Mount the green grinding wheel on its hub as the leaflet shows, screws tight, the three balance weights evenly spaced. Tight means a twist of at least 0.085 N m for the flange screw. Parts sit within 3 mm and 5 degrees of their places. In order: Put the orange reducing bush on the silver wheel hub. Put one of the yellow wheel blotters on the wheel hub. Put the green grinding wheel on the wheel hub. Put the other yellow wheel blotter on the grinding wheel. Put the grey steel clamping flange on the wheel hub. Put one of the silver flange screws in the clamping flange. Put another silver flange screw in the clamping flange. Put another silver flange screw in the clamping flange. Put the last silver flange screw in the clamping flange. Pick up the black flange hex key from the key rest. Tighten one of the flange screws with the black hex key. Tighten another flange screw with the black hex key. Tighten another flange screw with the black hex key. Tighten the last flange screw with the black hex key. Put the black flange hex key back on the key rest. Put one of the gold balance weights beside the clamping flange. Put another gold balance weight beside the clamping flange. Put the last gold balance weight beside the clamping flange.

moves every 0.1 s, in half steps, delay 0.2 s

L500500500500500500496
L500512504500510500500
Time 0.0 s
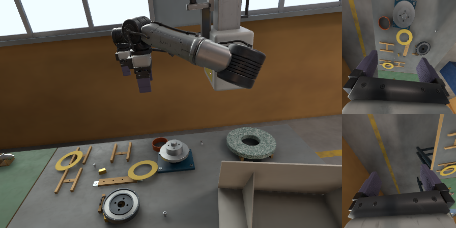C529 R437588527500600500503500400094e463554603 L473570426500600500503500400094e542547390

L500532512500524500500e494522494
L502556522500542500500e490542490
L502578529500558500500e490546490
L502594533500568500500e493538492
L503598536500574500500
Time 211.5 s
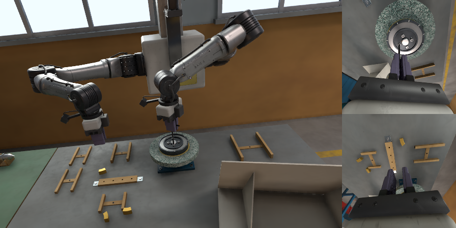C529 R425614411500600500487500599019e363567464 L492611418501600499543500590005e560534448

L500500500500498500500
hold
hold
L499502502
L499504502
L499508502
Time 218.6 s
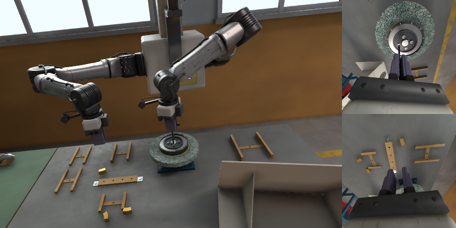C529 R425614411500600500487500599019e363567464 L492612418502600500539499592005e559533449

L501506498e495496502
L501508498e495498502
L500508500500498500500
L500508500
L500506500500500500500
L500504500498506499500
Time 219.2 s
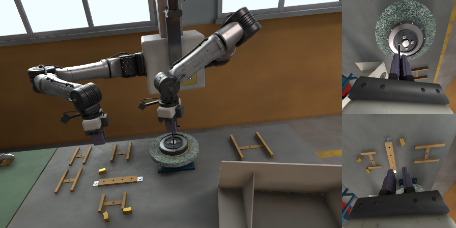C529 R425614411500600500487500599019e363567464 L492613418502600500538499592005e559533449

L500502500498518499500
L498502499500558500500
L499502497500596500500e519528486
L499502497502616501500
L498502499500620500500e521532487
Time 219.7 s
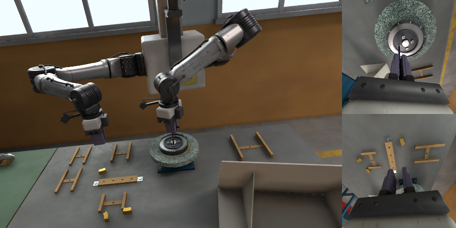C529 R425614411500600500487500599019e363567464 L492614418502600499555500583005e560535448

L498502499500620500500
L498502499500620500500e517532489
L498502499502620501500
L499502502500620500500e514528492
L499502502500618500500
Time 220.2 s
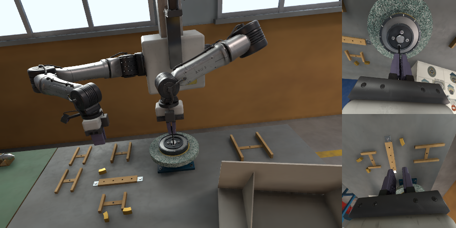C529 R425614411500600500487500599019e363567464 L491614418501600498600499491005e565543444

L499502502500620500500e508524493
L499502502503620499500
L499502502501618498500
L499502502500620500500e510526494
L502502501502620501500
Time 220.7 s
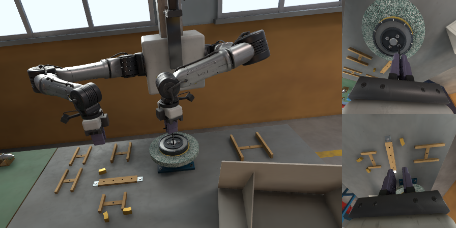C529 R425614411500600500487500599019e363567464 L491614418499600499537499407005e568551442

L502502501502620501500e505520496
L502502501500618500500
L502502501500618500500
L502502501500620500500e502518496
L502502501500620500500
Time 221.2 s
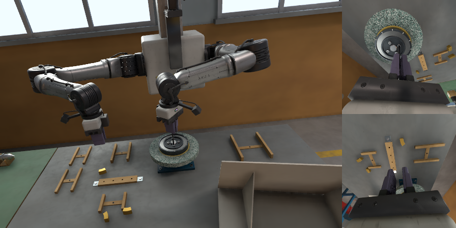C529 R425614411500600500487500599019e363567464 L491614418499600501434500424005e569557441

L502502501500620500500e499512497
L501502498500620500500
L501502498500618500500
L501502498500618500500e499516497
L501502498500612500500
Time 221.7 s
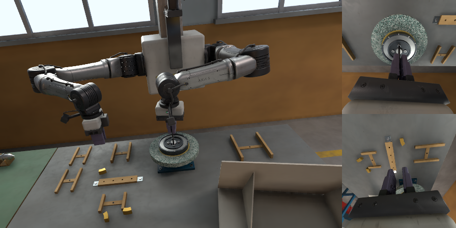C529 R425614411500600500487500599019e363567464 L492614419500600502403500524005e570561440

L501502498500572500500
L500502500500526500500
L500502500500504500500
hold
L500500500500498500500
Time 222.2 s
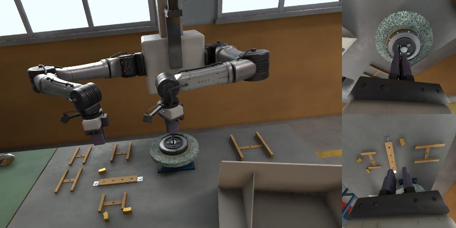C529 R425614411500600500487500599019e363567464 L492614418501600501446500584005e570564440

L500492500500490500500
L500486500500474500500e501484503
L500486500500438500500e496478503
L497494501500402500500e501484503
L497500501500386500500
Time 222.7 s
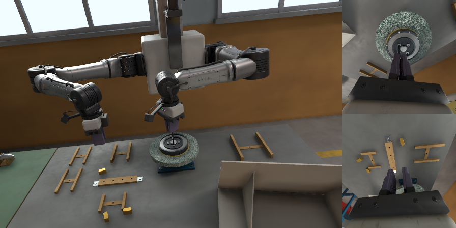C529 R425614411500600500487500599019e363567464 L492612418501600501435500576005e570563440

L497500501500382500500e503484504
L499500502500382500500
L500498500498382499500
L498500499498382499500e500480504
L498500499500382500500
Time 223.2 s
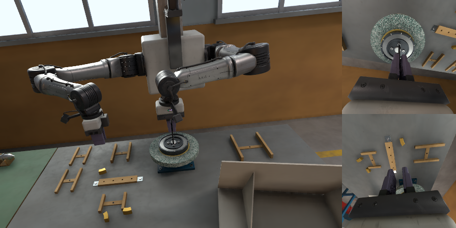C529 R425614411500600500487500599019e363567464 L491612419500600502402500481005e570559440

L498500499500382500500e497476505
L498500499500382500500
L498498499500382500500e494474506
L500500500500382500500
L501500498498380499500e493472508
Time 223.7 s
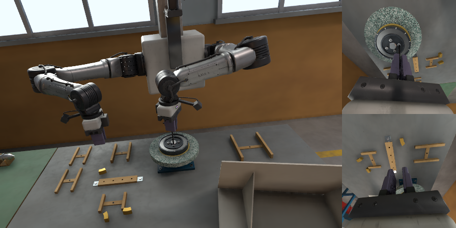C529 R425614411500600500487500599019e363567464 L491612418499600500470500404005e569554442

L501500498500382500500
L501498498500382500500e491472509
L501500498500382500500
L501500498498382499500e488470509
L501500498499380502500
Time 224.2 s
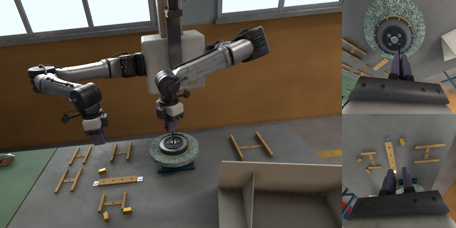C529 R425614411500600500487500599019e363567464 L491612418500600499571499430005e567547443

L503498499499382502500e484466512
L503500499500382500500
L502500501500382500500e479466513
L500500500500382500500
L502498501500382500500e478466515
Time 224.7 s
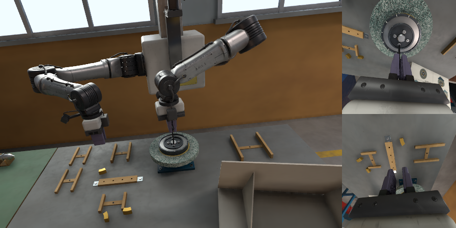C529 R425614411500600500487500599019e363567464 L492612418501600499592500540005e562537447

L502500501500388500500
L502500501498428499500
L500500500500470500500
L500498500500494500500
L500498500
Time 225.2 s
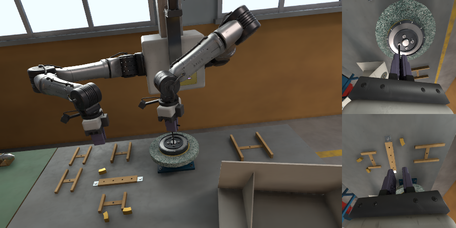C529 R425614411500600500487500599019e363567464 L492612418502600500539500592005e558531449

hold
L500500500500500500500
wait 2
L500504500
L499506502
L499508502
L500508500
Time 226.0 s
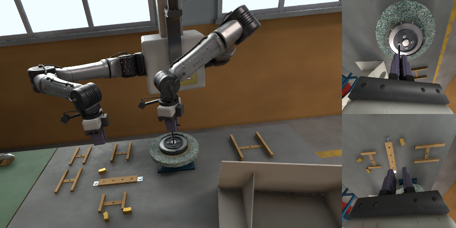C529 R425614411500600500487500599019e363567464 L492612418502600500538500593005e558531450

L500508500
L500506500
L500504500500504500500
L500502500500518500500
L500502500500558500500e510514494
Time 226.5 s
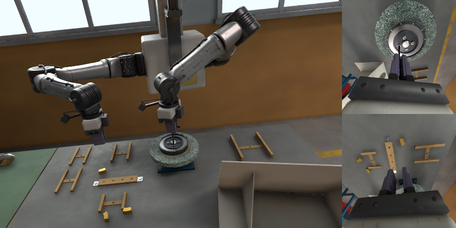C529 R425614411500600500487500599019e363567464 L492614418502600500538500592005e558532449

L498502499500596500500
L498502499500616500500e522532485
L498502499502620501500
L498502499502620501500e521534487
L498502499502620501500
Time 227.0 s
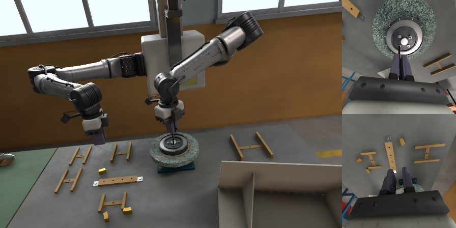C529 R425614411500600500487500599019e363567464 L491614418502600498584499555005e561537447

L497502501500620500500e517530489
L497502501500620500500
L499502502502620501500e514528492
L499502502502618501500
L499502502500618500500
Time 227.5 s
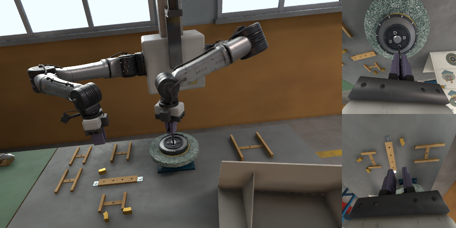C529 R425614411500600500487500599019e363567464 L491614418500600498587499450005e566545444

L499502502500620500500e508526493
L499502502502620501500
L499502502502618501500e506524494
L501502503500620500500
L501502503500620500500e503522495
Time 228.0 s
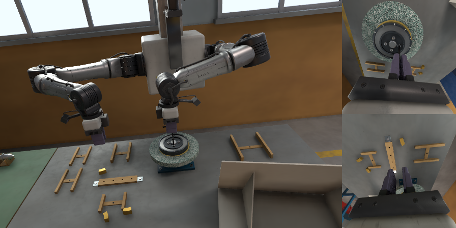C529 R425614411500600500487500599019e363567464 L491614418499600500496500400005e568552442

L502502501502620501500
L502502501502618501500e500518496
L502502501502618501500
L502502501500620500500
L500502500500620500500e499514497
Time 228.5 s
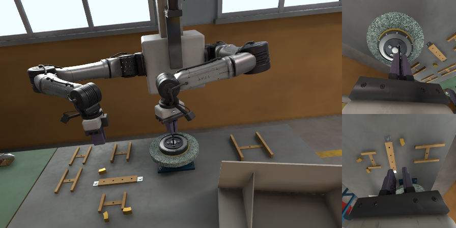C529 R425614411500600500487500599019e363567464 L491614419499600501409500458005e570558441

L500502500500618500500
L501502498502618501500
L501502498502612501500e501514498
L500502500500570500500
L500502500500526500500
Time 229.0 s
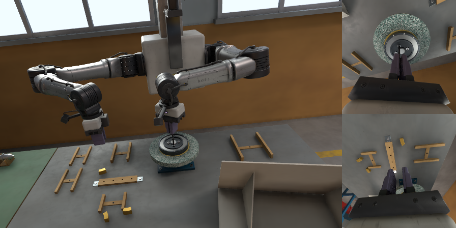C529 R425614411500600500487500599019e363567464 L492614419501600501421500561005e570563440

hold
hold
L500494500500490500500
L500486500500474500500
L499486502500438500500
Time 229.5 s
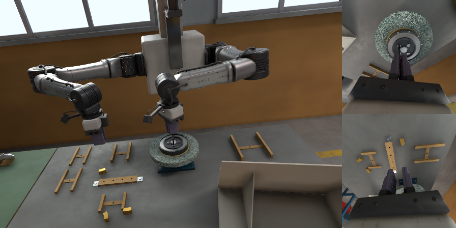C529 R425614411500600500487500599019e363567464 L492614418502600501444500583005e570563440

L499494502500402500500e501484503
L497500501498384499500
L497498501498382499500e498480504
L497500501500382500500
L498500499499382502500e498480504
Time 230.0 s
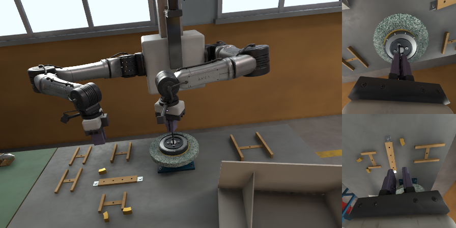C529 R425614411500600500487500599019e363567464 L491612419501600502405500533005e570560440

L500500500500382500500
L500498500500382500500
L498500499500382500500e497478505
L499500497500382500500
L499500497500382500500e494474506
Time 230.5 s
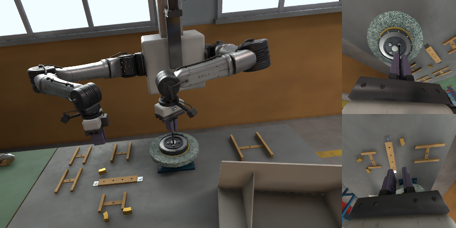C529 R425614411500600500487500599019e363567464 L491612419499600501427500432005e569556441

L499500497500380500500
L500498500500382500500e492472507
L501500498500382500500
L501500498498382499500e488470509
L501500498500382500500
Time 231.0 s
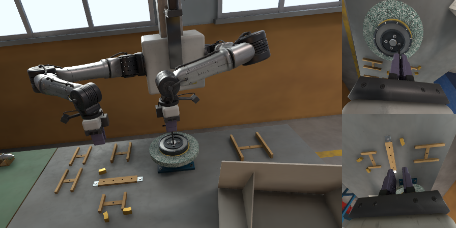C529 R425614411500600500487500599019e363567464 L491612418499600499536500407005e567548443

L500498500500382500500e485468510
L503500499500380500500
L503500499500380500500e482466513
L502500501500382500500
L500498500498382499500
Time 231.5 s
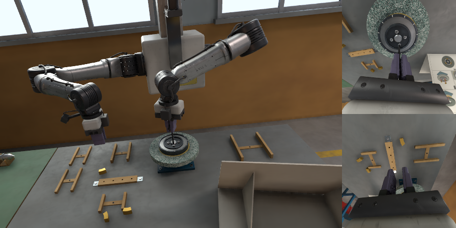C529 R425614411500600500487500599019e363567464 L491612418500600498598499479005e564541445

L502500501498382499500e478466515
L502500501499382502500
L502498501499390502500e476464519
L502500501500428500500
L500500500500470500500
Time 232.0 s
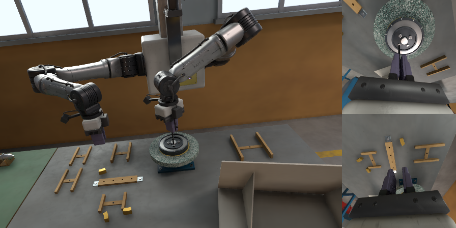C529 R425614411500600500487500599019e363567464 L492612418501600499556500583005e558531450

hold
hold
L500498500500500500500
hold
L500500500
hold
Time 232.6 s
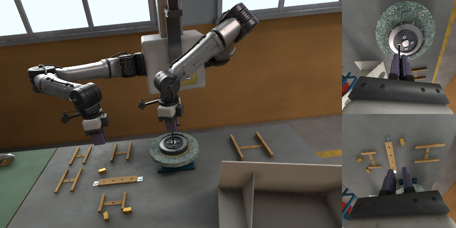C529 R425614411500600500487500599019e363567464 L492612418501600500536500593005e557529451

hold
L500502500
L500506500
L500508500
L500510500
L500508500
L500506500
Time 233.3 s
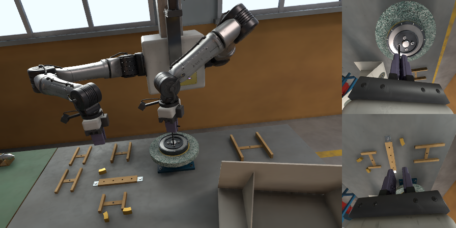C529 R425614411500600500487500599019e363567464 L492613418501600500536500593005e557530450

L500502500500506500500
L500502500500518500500
L500504500500554500500
L498504499500590500500e518526487
L498504499500610500500
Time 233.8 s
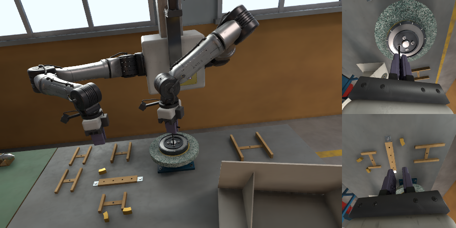C529 R425614411500600500487500599019e363567464 L492614418502600499552500585005e558532449

L498502499500614500500e522534485
L498504499500616500500
L498504499502616501500e518530487
L498502499502616501500
L497502501500616500500
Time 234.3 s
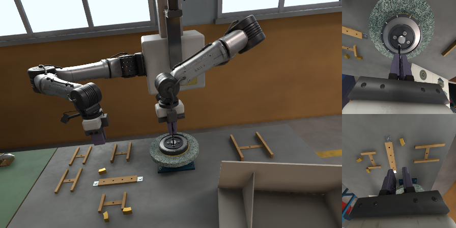C529 R425614411500600500487500599019e363567464 L491614418501600498599499511005e562539446

L497502501500614500500e515532490
L499502502500614500500
L499504502500614500500e512530491
L499504502500616500500
L499504502502616501500e508526493
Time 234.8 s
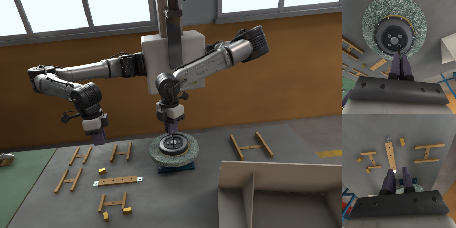C529 R425614411500600500487500599019e363567464 L491614418499600498559499419005e566547443

L499502502502616501500
L501502503500614500500
L501502503500614500500e507522495
L502502501502614501500
L502504501502616501500e500518496
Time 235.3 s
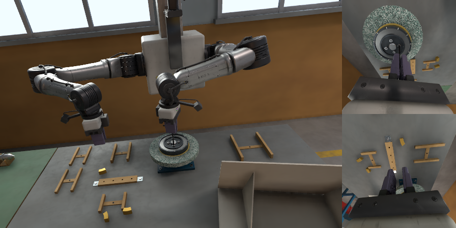C529 R425614411500600500487500599019e363567464 L491614419499600500451500413005e569555441

L502504501500614500500
L502504501500608500500
L502502501500586500500
L500502500500560500500e501510498
L500502500500546500500
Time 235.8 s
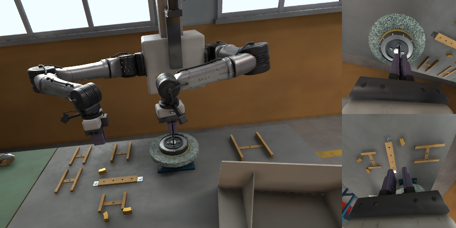C529 R425614411500600500487500599019e363567464 L491614419500600502401500485005e570559441

L500502500500544500500
L500502500500546500500e498504499
L500502500500546500500
L500502500500544500500
L500502500500542500500
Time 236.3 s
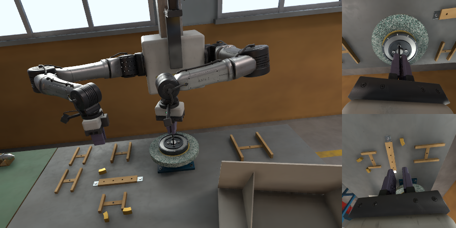C529 R425614411500600500487500599019e363567464 L492614419501600502404500528005e570561440

L500502500500528500500
hold
hold
L500502500499486502500
L500500500499474502500e504492502
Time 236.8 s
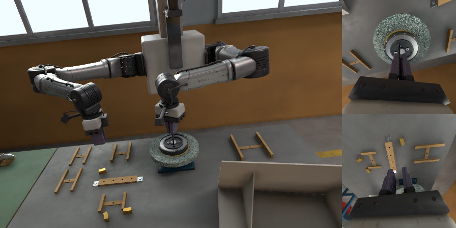C529 R425614411500600500487500599019e363567464 L492614419501600502413500549005e569562440

L500494500500478500500
L499486502500488500500
L499484502500478500500
L501488503500456500500
L500494504500426500500e503484504
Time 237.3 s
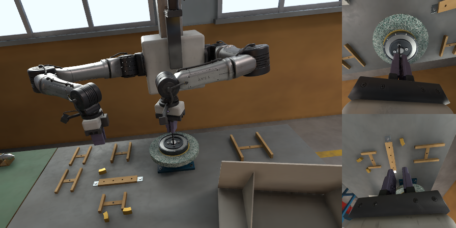C529 R425614411500600500487500599019e363567464 L492613419500600501406500535005e570560440

L498496508500402500500
L498496508500388500500e502476505
L500498509500384500500e499472506
L500498509500382500500e501474507
L500496509500382500500e499476506
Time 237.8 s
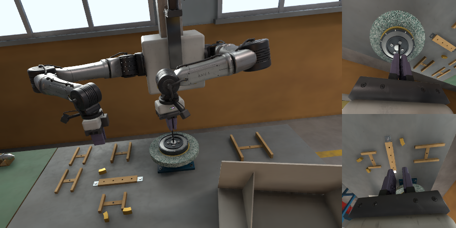C529 R425614411500600500487500599019e363567464 L491611421499600501415500448005e570554442

L500496509500384500500e496474507
L500498509500384500500e495470509
L500498509500382500500e495470509
L500496509500382500500e492468510
L500496509500382500500e491466511
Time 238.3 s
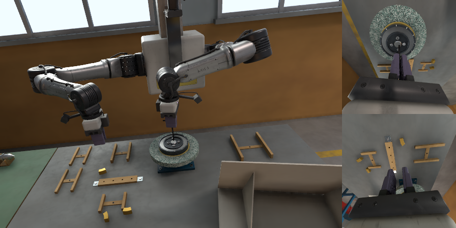C529 R425614411500600500487500599019e363567464 L491611423498600500494500400005e570549443

L500498509500382500500e489466512
L500498509500382500500e488462514
L500498509500382500500e485462515
L501498510500382500500e481460517
L501498510500382500500
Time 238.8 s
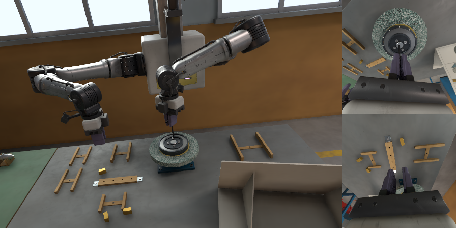C529 R425614411500600500487500599019e363567464 L491610425500600498591500458005e566537447

L500498509500382500500
L500498509498386499500e475460520
L500498509498400499500e474460522
L501498507500420500500e480470519
L500500504500454500500
